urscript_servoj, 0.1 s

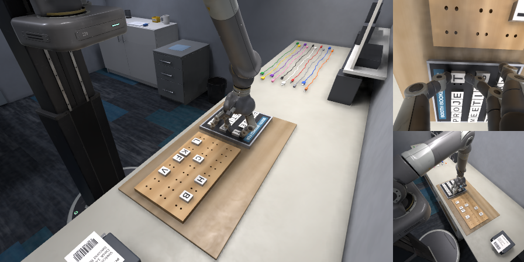R joints -2 74 25 89 -57 33 -125, 577 215 833, -2 6 -100, -99 16 3, 28, tips 0 -28 176, 30 97 176, 0 24 178, -30 95 176. Torso joints 977. Camera 755 -492 1373, -36 71 -60, 90 44 -2
servoj([-0.0288, 1.2898, 0.4420, 1.5452, -0.9938, 0.5759, -2.1777])
rq_move(207)
set_thumb([0.000, -0.028, 0.176])
set_index([0.030, 0.097, 0.176])
set_middle([0.000, 0.024, 0.178])
set_ring([-0.030, 0.095, 0.176])
set_torso([0.977])

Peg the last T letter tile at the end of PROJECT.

servoj([-0.0316, 1.2962, 0.4390, 1.5408, -0.9952, 0.5710, -2.1744])
rq_move(232)
set_thumb([0.000, -0.021, 0.174])
set_middle([0.000, 0.014, 0.175])
set_ring([-0.030, 0.096, 0.176])
